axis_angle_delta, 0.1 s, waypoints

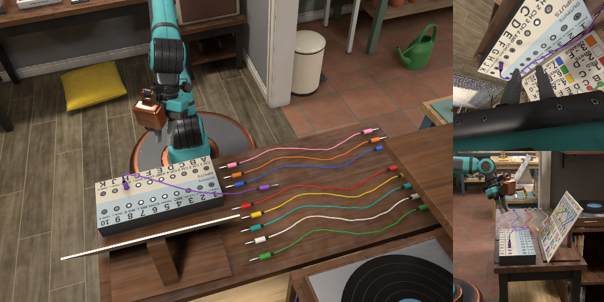R 444 35 990, 41 -13 -90, 31 95 0, 25. Camera 1148 280 1726, -67 -7 -74, -5 100 -6

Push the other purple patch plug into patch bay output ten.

position: 1.4 9.4 -1.0; rotation: 0.31 0.58 -0.76 27.7
